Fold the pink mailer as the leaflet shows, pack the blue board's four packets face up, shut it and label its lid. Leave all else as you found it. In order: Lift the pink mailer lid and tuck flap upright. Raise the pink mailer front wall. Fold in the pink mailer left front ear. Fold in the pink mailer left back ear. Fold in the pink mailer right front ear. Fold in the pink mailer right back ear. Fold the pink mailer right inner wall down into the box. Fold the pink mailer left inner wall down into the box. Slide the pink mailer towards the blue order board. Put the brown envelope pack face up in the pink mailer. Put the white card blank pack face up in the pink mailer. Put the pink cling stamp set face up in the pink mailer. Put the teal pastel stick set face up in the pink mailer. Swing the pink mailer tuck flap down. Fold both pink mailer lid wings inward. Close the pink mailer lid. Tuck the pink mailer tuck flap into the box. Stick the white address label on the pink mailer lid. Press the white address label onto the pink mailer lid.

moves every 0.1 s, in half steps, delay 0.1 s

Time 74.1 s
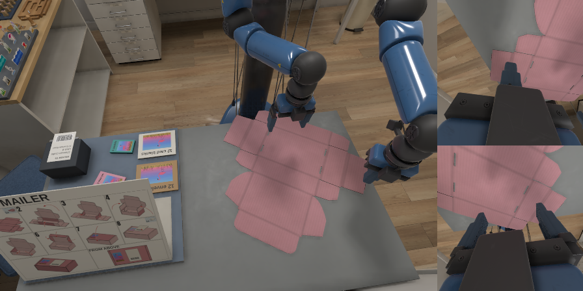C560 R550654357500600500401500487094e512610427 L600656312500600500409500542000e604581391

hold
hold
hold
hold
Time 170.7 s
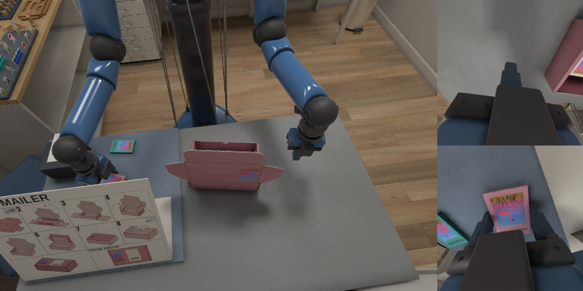C560 R400687324500600500475500403069e414611400 L559672339500600500400500507000e536611415

R526450510500534500500
R541446515500546500500
R558446520500552500500
R569452523502554499500
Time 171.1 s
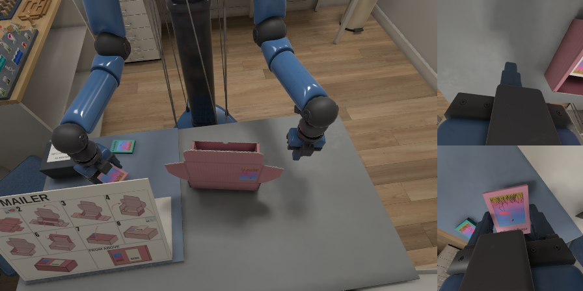C560 R407675326500600500449499414069e416613405 L559671339500600500400500507000e536611415

R574458527502554499500
R580464527500556500500
R583468528500556500500
R581472529502556499500
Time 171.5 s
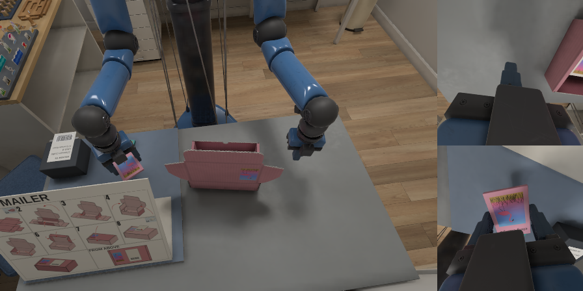C560 R424666332499600500418499443069e420614411 L559672339500600500400500507000e536611415

R577476527502558499500
R569480523502556499500
R561484520499554498500
R544488515499546498500
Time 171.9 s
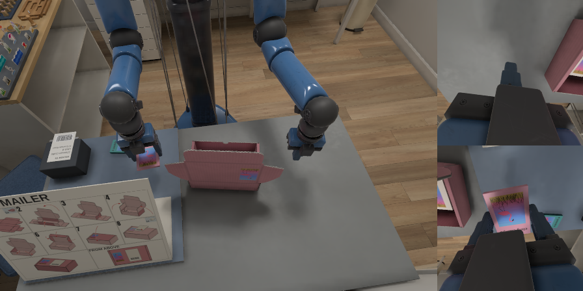C560 R441661337500600500401500483069e424615414 L559671339500600500400500507000e536611415

R529488510502536499500
R514492504502520499500
R503498500
hold
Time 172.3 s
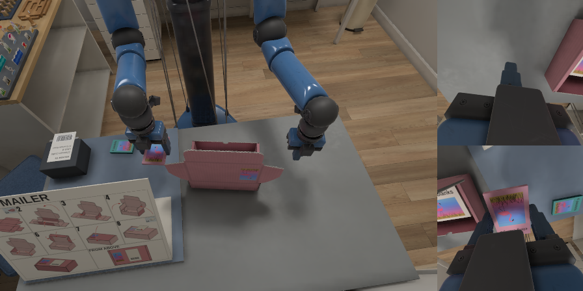C560 R446659339500600500400500505069e425615414 L559671339500600500400500507000e536611415

hold
B500501500
B500507500
B500517500
B500528500
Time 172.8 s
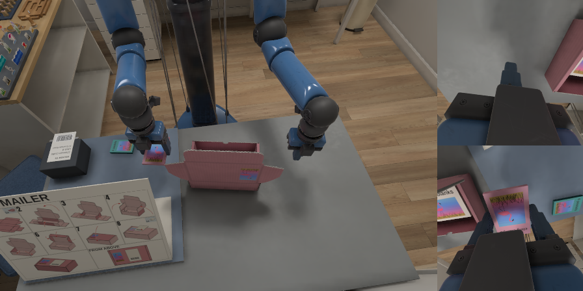C560 R447659339500600500400500505069e426615415 L559671339500600500400500507000e537611416

B500538499
B499546499
B499550500
B500551500
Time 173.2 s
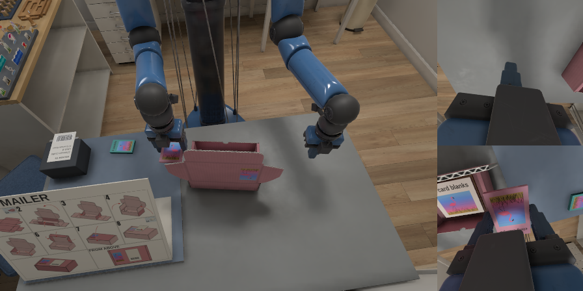C560 R462659341500600500400500505069e442615417 L575671341500600500400500507000e553611418

B500548499
B500543499
B500536499
B500528499
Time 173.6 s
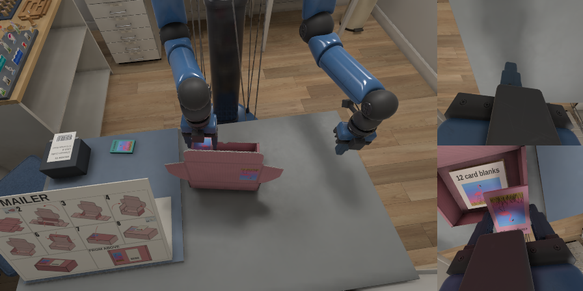C560 R485659344500600500400500505069e463615420 L597672344500600500400500507000e574611420

B500517500
hold
hold
hold
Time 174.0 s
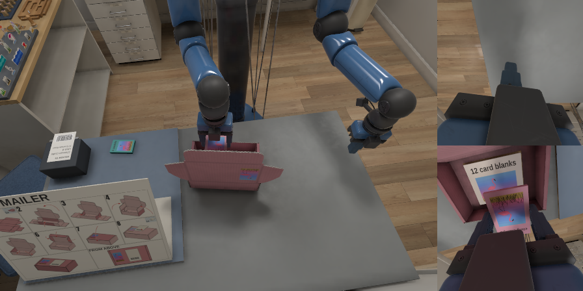C560 R494659345500600500400500505069e472615421 L606672345499600500400499507000e583611421

hold
hold
hold
hold
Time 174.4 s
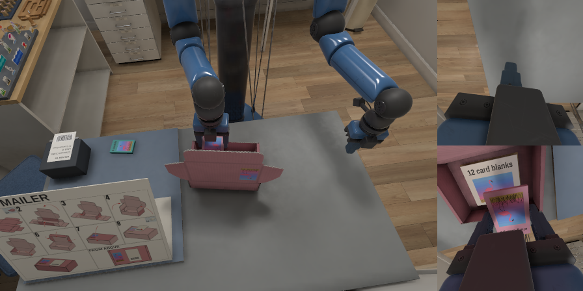C560 R491659345500600500400500506069e471615421 L604671344500600500400500507000e582611421

hold
hold
hold
R515504493
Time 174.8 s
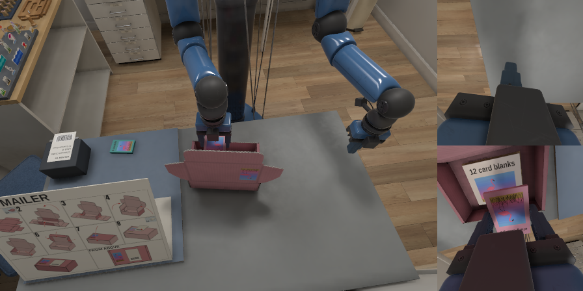C560 R493659345500600500400500505069e472615421 L605672344500600500400500507000e583611421

R537510482
R563520469
R578530459
R570536463
